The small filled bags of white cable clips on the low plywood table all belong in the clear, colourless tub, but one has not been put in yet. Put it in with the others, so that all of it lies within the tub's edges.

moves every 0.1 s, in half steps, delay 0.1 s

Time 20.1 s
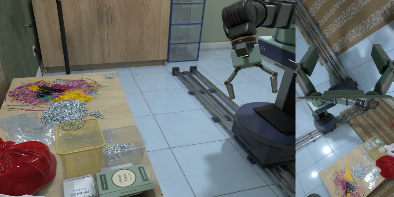C527 R574573403518586452412536530096e581527449

hold
R493502511497500503500
R482506528491502510500
R466510553488504515500
R451514577487510517500
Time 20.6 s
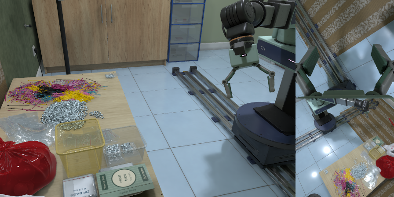C527 R572574406515585449411534530096e581528451

R441518595487514517500
R432520607488516519500
R429520612488516521500
R428522613487516524500
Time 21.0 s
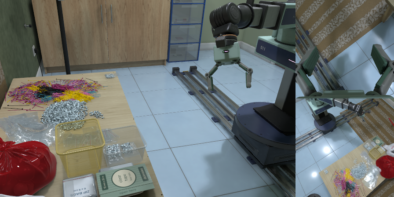C527 R562577423502581442410527535096e580532469

R428522615487516524500
R428522615490516525500
R428522615490518525500
R428524615492518524500
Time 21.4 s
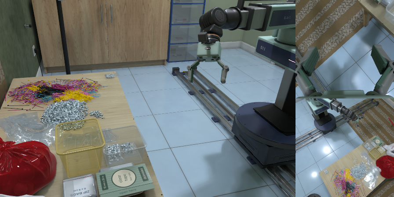C527 R549581443485576436411517541096e579538489

R426522615491518522500
R426522615493518522500
R428522613495520521500
R430524614498520518500
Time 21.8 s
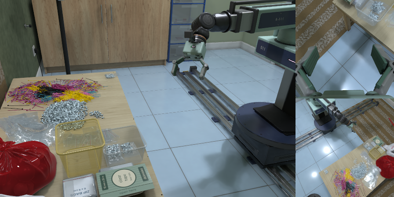C527 R536585464468569435414507550096e578544508

R428524615499522515500
R428526615500522511500
R428526615500522506500
R428526615499522504500
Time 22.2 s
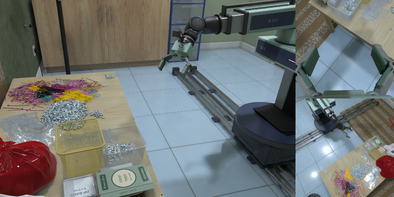C527 R524589484454565439421501561096e575550523

R430526614501524502500
R431528616501524502500
R430528614502522499500
R430528614502522499500
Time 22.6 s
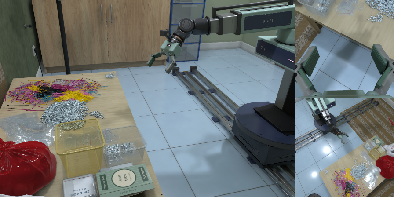C527 R511594505445564446430500571096e568554536

R428528615502522499500
R431528616500522500500
R429530617500520500500
R430530614500520500500
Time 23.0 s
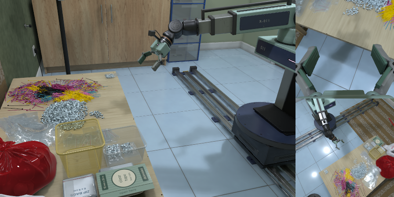C527 R499599525439564453439500580096e559558549

R430532614502520499500
R432532613502518499500
R430532614503518501500
R430532614501518502500
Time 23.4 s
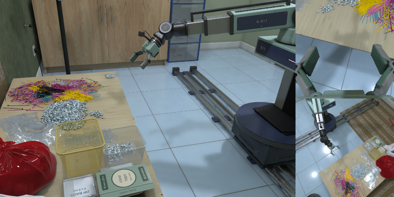C527 R487605546434564460449501586096e550563563

R430534614500518500500
R432536613500516500500
R432538613500516500500
R432538613500516500500
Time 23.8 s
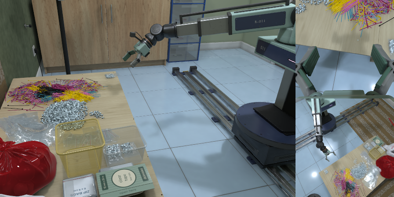C527 R474611566430564467458500591096e539569577

R432540613502514499500
R432540613502514499500
R436542608502514499500
R440542600500512500500
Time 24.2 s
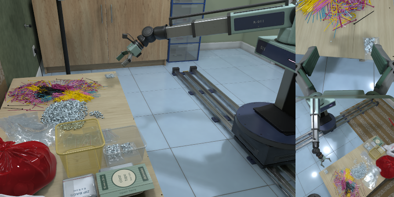C527 R462618586428564474466500594096e528575592

R449536584500510500500
R461528563500508500500
R475516538
R490508519
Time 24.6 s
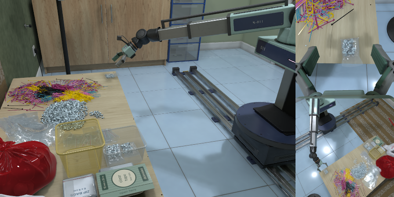C527 R454624600427564478471500596096e519581604

hold
hold
R500502500
R493512498
R484526497
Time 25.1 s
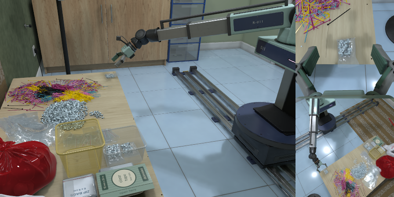C527 R453625602426564478472500596096e518582606

R475546494501502502500
R473558495501504502500
R477560495
R482552498
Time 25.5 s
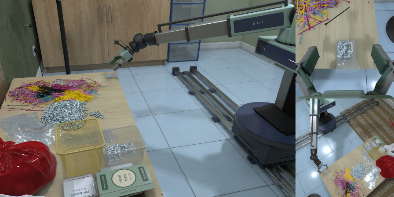C527 R450631601426564479473500596096e514588605

R489542498
R493534498
R497520499
hold
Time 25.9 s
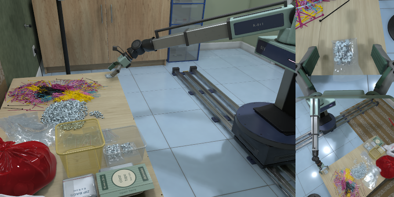C527 R447639600426564480473500596096e512596604

hold
hold
R500502500500500500476
R500502500500500500460
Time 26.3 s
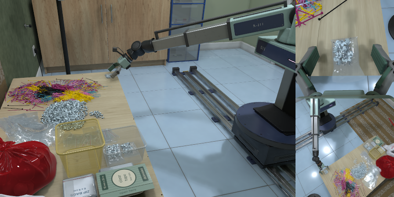C527 R447641600426564480473500596096e512597604

R500502500500500500460
R500500500500500500460
R500500500500500500460
R500500500500500500490
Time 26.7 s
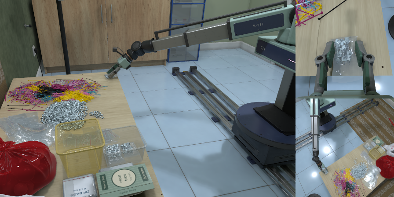C527 R447641600426564480473500596036e512597604

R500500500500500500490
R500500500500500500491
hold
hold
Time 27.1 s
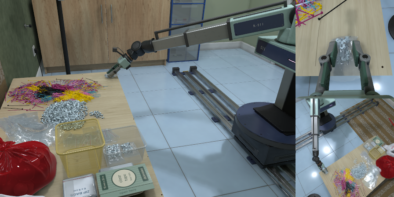C527 R447641600426564480473500596025e512597604

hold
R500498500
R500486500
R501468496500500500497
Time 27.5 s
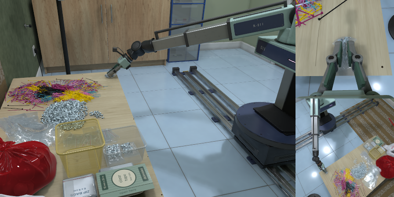C527 R447641600425564480473500596010e512597604

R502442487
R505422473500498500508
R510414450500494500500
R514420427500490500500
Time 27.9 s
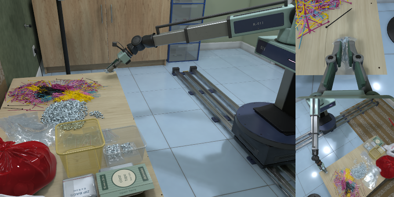C527 R447630597426564479473500596012e512589602

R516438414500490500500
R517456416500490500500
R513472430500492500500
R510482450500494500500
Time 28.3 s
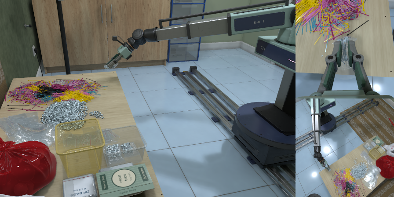C527 R450620583427564475467499595012e515578592

R504492471
R502496489
hold
hold
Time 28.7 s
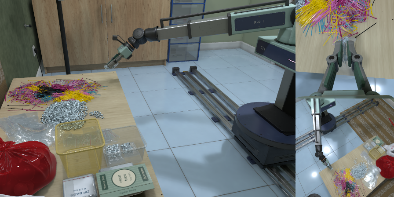C527 R451618578428564474465499594009e516576587

R500500500
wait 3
R501500497
R504496482500498500500
R507492461500496500500
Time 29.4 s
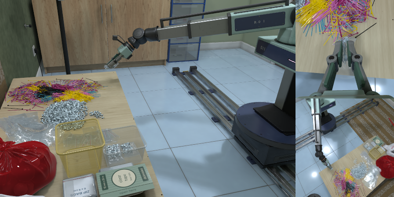C527 R451618578428564474465499594009e516576587

R514486431500492500500
R520482408500490500500
R526478387500488500500
R527478378500488500500
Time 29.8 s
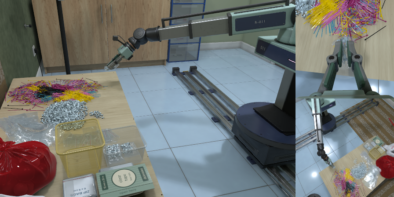C527 R453616570429564472463499593009e518574579

R527480374499490498500
R527482374499490498500
R529484373499490498500
R529486373500490500500
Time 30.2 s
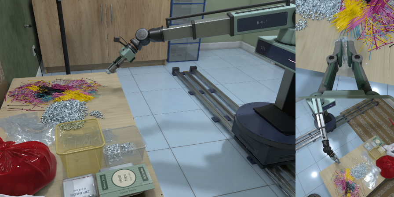C527 R458612546431564467456500590009e521571562

R529488373500492500500
R527490372499492498500
R527490372499492498500
R527492372501492497500
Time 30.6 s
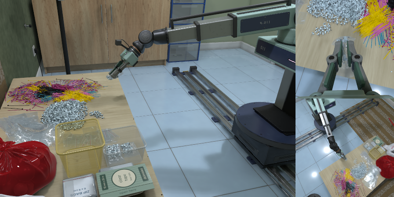C527 R463610523433565463451500587009e525569544

R529494373
R529498373499494498500
R529500373499492498500
R527502374499492498500
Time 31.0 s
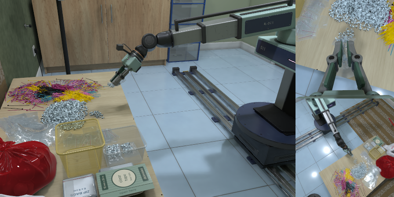C527 R467609503435566462449500586009e528567526

R527502372502492499500
R527504372500492500500
R528506371500492500500
R529510373499492498500
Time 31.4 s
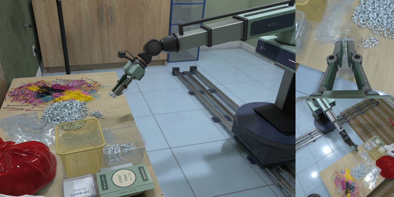C527 R471609480438567459445500583009e531567508

R529512373501492497500
R527512374501490497500
R527514374500490500500
R527516374500488500500
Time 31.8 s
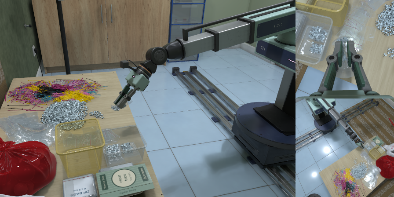C527 R477611455441567456440500580009e533568489

R527518380500488500500
R525518391500488500500
R520514414500490500500
R515510440
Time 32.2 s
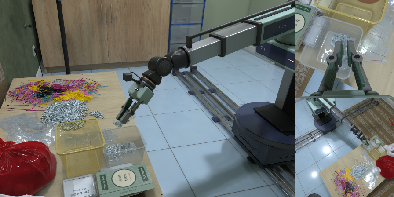C527 R481614433444568452435499576009e535571472

R508506468
hold
hold
hold
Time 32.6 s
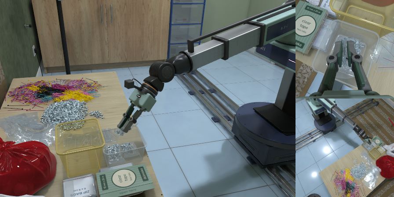C527 R483616425445568451433500574009e536572466

R497516499501498497500
R496534499
R494550500504500494500
R496554501506500492500
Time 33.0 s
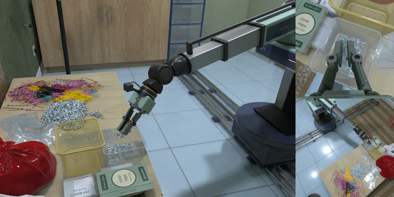C527 R483619425446568451432500573009e535574466

R498548501
R498540501502500495500
R500532500
R500526500502500499500
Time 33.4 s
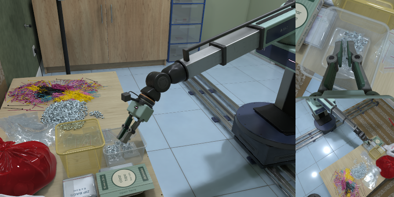C527 R482627425449572452432501574009e533580465

R500516500
hold
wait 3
R500500500500500500536
hold
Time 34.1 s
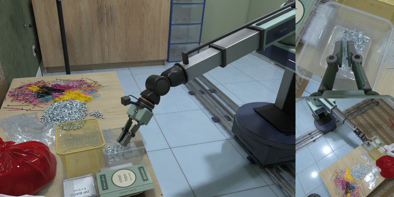C527 R482630425449572453432500574009e532583464

hold
hold
hold
hold
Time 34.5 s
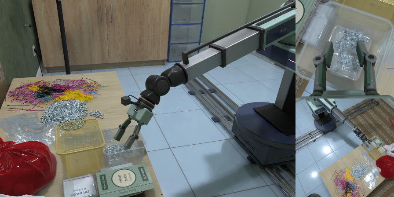C527 R482630425449572453432500574045e532583464

R500498500
R501484502
R503466503
R509438507
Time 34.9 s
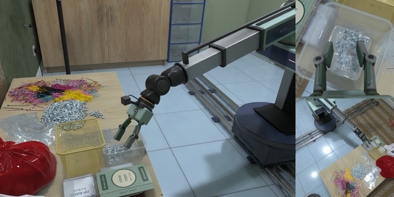C527 R482629425449572453432500574045e532582464

R515418514498500501540
R526402527497500503540
R538400535494500506540
R545410543493500509540
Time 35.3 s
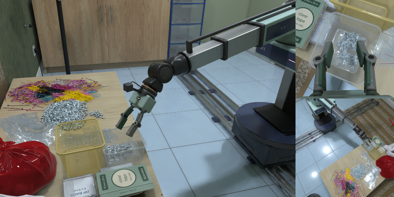C527 R485617428449571452432501574051e535571467

R548426545494500506525
R541448538496500506500
R529464528497500503500
R516480515
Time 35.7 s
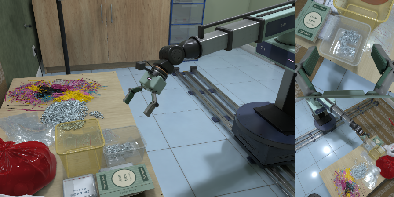C527 R493602435446567450432500574096e545561476

hold
hold
hold
hold
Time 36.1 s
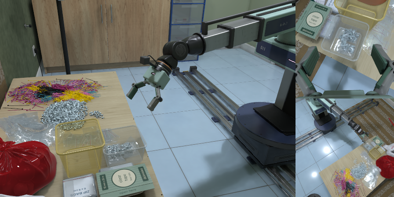C527 R495600437445567449432500574096e548559478

hold
hold
hold
hold
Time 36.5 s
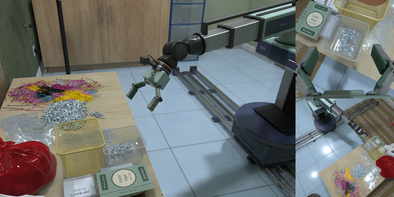C527 R495600437445567449432500574096e548559478

hold
hold
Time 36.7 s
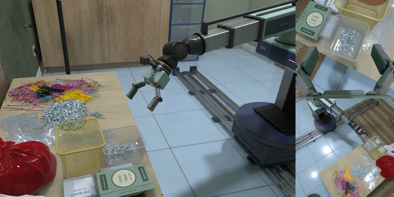C527 R495600437445567449432500574096e548559478

hold
hold
hold
hold
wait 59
done
